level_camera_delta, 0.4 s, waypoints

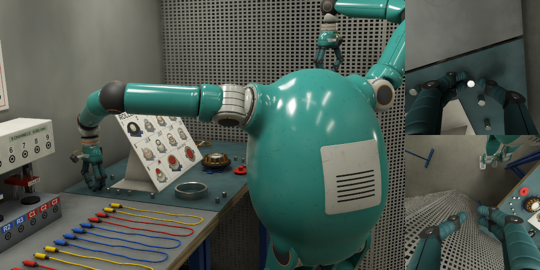R 464 212 1824, 0 100 1, -95 1 -30, 19, tips 0 -19 145, 12 17 146, -12 17 146. L -396 560 1611, -1 100 0, -75 -1 67, 19, tips 0 19 145, 12 -17 146, -12 -18 146. Base. Camera 577, -1 24 97, 100 3 0

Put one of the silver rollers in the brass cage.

R500500500499499500501t500500500i500500501m500500501 L500495500499501500501t500499500i500499500m500500500 B500500500
